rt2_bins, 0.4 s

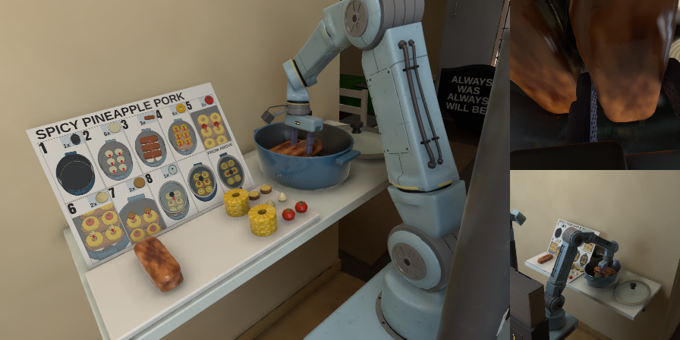R 489 -85 71, -1 18 -98, -100 -1 1, 47. Camera -124 479 432, 73 -50 -46, -61 -79 -11

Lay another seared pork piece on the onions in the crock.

0 128 128 114 128 128 128 102
